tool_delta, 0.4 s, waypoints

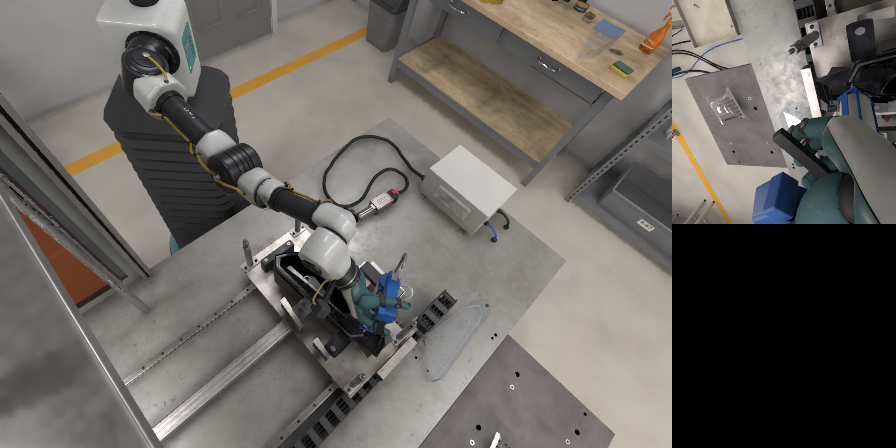R 212 732 214, 96 11 -25, -15 98 -15, 68, tips 5 16 125, 26 106 123, 5 90 120, -13 76 123, -26 86 108. Base. Camera 1182, 10 86 50, 99 -11 0

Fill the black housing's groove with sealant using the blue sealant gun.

R486495502499493495485t500513499i500500500m500500499r501486498l503492501 B500500501
